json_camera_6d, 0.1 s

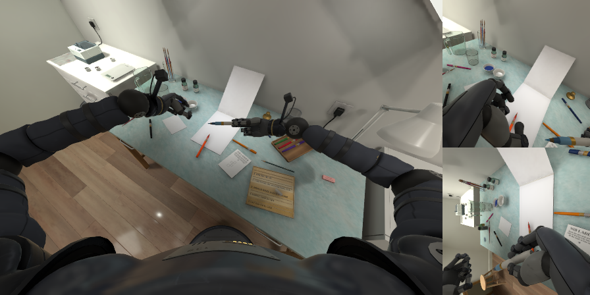R 56 -98 593, -100 0 0, 0 -18 98, 5, tips 15 36 123, 24 56 125, 5 57 125, -9 40 60, -20 37 55. L -120 -144 581, 69 29 66, 30 72 -63, 24, tips 16 -21 107, 16 -76 108, 6 -43 74, -10 -41 65, -21 -39 59. Base. Head 0 55. Camera 700, 0 -57 -82
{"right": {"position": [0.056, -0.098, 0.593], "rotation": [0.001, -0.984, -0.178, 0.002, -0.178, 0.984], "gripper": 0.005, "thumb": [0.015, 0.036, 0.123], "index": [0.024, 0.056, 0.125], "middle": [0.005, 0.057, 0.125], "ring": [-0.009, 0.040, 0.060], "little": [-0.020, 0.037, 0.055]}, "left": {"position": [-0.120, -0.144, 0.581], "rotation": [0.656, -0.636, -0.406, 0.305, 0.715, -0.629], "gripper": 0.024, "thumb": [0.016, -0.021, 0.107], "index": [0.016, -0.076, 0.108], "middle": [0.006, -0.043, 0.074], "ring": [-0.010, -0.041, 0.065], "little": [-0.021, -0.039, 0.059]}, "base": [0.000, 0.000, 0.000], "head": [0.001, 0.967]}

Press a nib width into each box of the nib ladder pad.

{"right": {"position": [0.057, -0.098, 0.593], "rotation": [0.001, -0.984, -0.177, 0.001, -0.177, 0.984], "gripper": 0.000, "thumb": [0.017, 0.049, 0.119], "index": [0.023, 0.049, 0.122], "middle": [0.005, 0.049, 0.121], "ring": [-0.010, 0.040, 0.059], "little": [-0.020, 0.037, 0.056]}, "left": {"position": [-0.115, -0.133, 0.582], "rotation": [0.816, -0.457, -0.354, 0.280, 0.848, -0.451], "gripper": 0.012, "thumb": [0.017, -0.028, 0.107], "index": [0.017, -0.065, 0.108], "middle": [0.006, -0.043, 0.074], "ring": [-0.010, -0.041, 0.066], "little": [-0.021, -0.038, 0.059]}, "base": [0.000, 0.000, 0.000], "head": [0.001, 0.967]}
